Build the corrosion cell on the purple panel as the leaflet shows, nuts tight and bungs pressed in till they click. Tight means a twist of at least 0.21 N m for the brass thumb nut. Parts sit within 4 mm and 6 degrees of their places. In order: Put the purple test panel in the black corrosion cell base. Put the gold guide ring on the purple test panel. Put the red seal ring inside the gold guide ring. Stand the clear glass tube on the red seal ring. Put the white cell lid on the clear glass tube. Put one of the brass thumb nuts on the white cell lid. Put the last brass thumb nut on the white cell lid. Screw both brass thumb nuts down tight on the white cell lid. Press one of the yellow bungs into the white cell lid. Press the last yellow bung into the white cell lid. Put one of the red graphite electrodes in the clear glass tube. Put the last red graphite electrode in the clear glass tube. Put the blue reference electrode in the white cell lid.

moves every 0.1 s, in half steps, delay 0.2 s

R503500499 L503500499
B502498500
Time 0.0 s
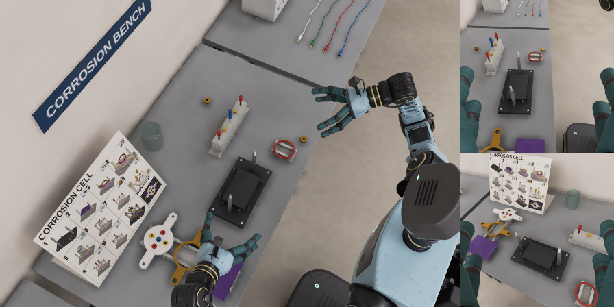C561 R567758425411545495500510599112t519434631i519566631m481566631r481434631e654797444 L504770340540539583590499457112t519566631i519434631m481434631r481566631e523798253

B508491500
R502500501 L502498501 B517483499
B526474499
B533467499
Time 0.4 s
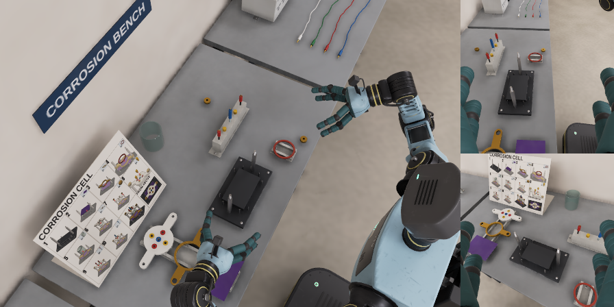C561 R566757426411545496500510600112t519434631i519566631m481566631r481434631e653797445 L503770342540539583590499457112t519566631i519434631m481434631r481566631e522798255

B539461499
B543457498
B545454498
B546452498
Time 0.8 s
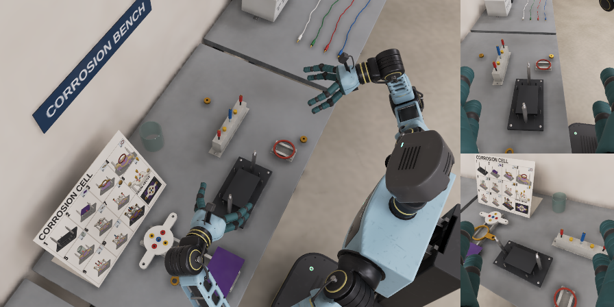C561 R561758448411546496501511599112t519434631i519566631m481566631r481434631e650797463 L498770364540539583590499457112t519566631i519434631m481434631r481566631e518798274

B546453498
B544456498
B540460499
B534465499
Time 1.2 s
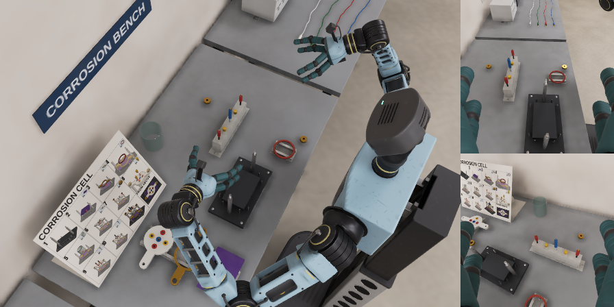C561 R556758476411545496501511599112t519434631i519566631m481566631r481434631e644797491 L492770392541539582590499456112t519566631i519434631m481434631r481566631e511798302

B527472499
B519480499
B511489500
hold
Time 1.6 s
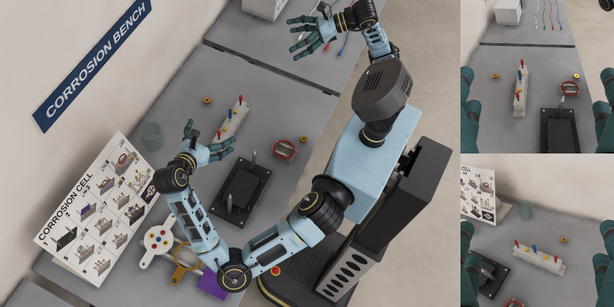C561 R552758496411546496502511599112t519434631i519566631m481566631r481434631e640797511 L488770412541540582590499456112t519566631i519434631m481434631r481566631e507798322

hold
hold
hold
hold
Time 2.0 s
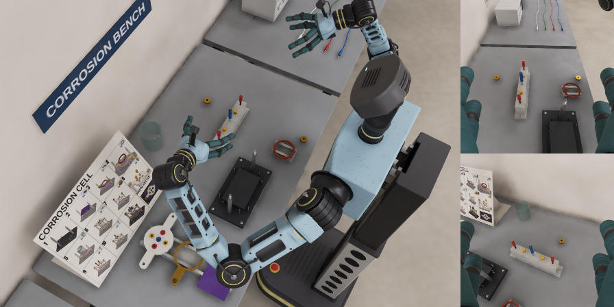C561 R552757497411545497501510599112t519434631i519566631m481566631r481434631e639796515 L488769413541539582590499456112t519566631i519434631m481434631r481566631e506798326

hold
hold
hold
hold
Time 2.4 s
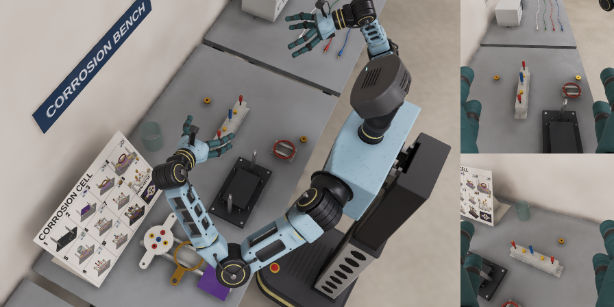C561 R552758498411546497502511599112t519434631i519566631m481566631r481434631e639797515 L488770414541539582590499456112t519566631i519434631m481434631r481566631e506798326

hold
hold
hold
R501498494497498501500
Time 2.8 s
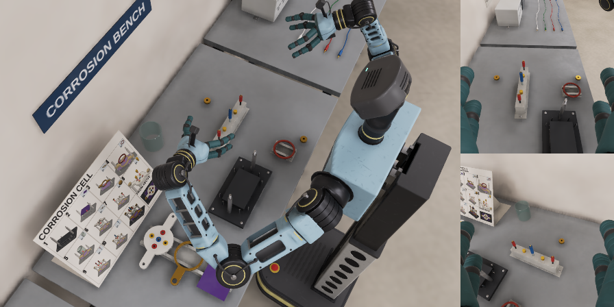C561 R552758497411546497502510599112t519434631i519566631m481566631r481434631e639797515 L488770414541539582590499456112t519566631i519434631m481434631r481566631e506798326

R496496477486494504500e498502499
R491490454471486507500e498504499
R486482426449476511500e497506496
R487468404425468511500e496508495
